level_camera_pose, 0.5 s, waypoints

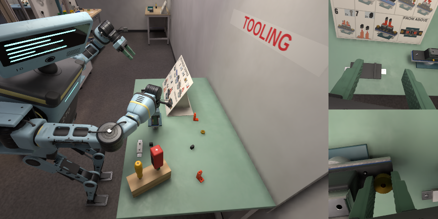R -48 659 647, 1 100 0, 16 -1 -99, 24. L -208 404 992, 65 76 -5, -8 0 -100, 58. Base. Camera 1590, 1 66 75, 100 -1 0
R488665412501600500516499401024 L448601498565576495492500400058 B500500500

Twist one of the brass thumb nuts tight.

R488665412500600499422500437018
